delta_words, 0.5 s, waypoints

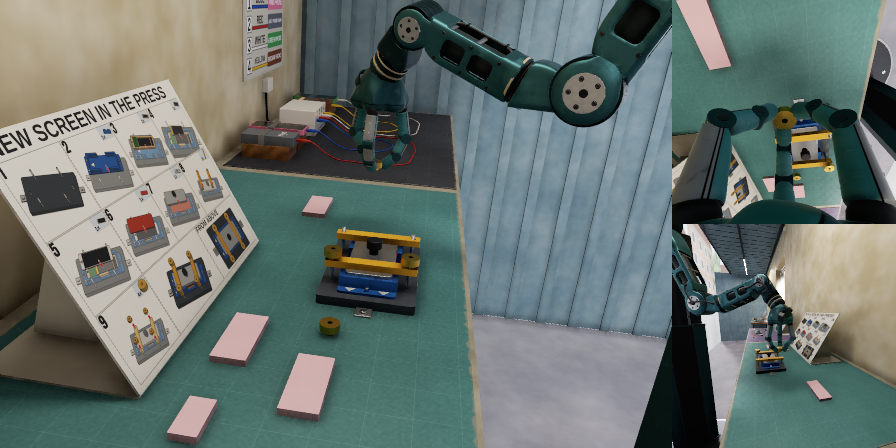R 82 271 978, 0 100 0, 66 0 -75, 19, tips 0 -17 151, 16 9 151, -16 9 151. Base. Camera 408, 2 37 93, 100 -5 0

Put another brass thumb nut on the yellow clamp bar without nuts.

R left 1 down 1 away 1 tipaway 0 close 1t500527483i465481470m536479470 B462501468
